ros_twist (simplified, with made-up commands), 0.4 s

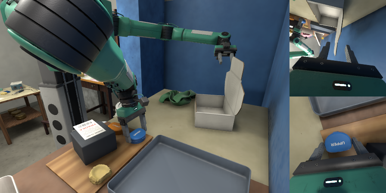R 374 -159 31, 19 -7 -98, -35 -94 0, 84. L 731 309 243, 4 -86 -51, 100 4 0, 46. Base. Camera 579 -649 396, -30 88 -37, 95 31 -3

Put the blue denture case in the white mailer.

right_twist: {linear: {x: 0.000, y: 0.000, z: -0.002}, angular: {x: 0.00, y: 0.01, z: 0.00}}
right_gripper: {position: 0.074}
left_twist: {linear: {x: 0.000, y: 0.000, z: 0.000}, angular: {x: 0.00, y: 0.00, z: 0.00}}
left_gripper: {position: 0.046}
cmd_vel: {linear: {x: 0.000, y: 0.000}, angular: {z: 0.000}}
